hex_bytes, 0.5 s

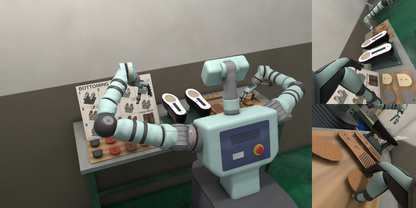R 553 894 1517, 0 100 0, -94 0 -35, 55, tips 13 10 105, 18 83 106, 3 72 106. L -84 664 1185, 0 100 0, -58 0 -82, 81, tips 13 10 103, 18 -89 104, 3 -90 105. Base. Camera 913, -2 51 86, 100 4 0

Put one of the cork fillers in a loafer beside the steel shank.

7EE9DF6138008008008EE7F480D7F47FF7D57FB7FC7CF7E7800800800800800800000800800800800800800800800800800800800
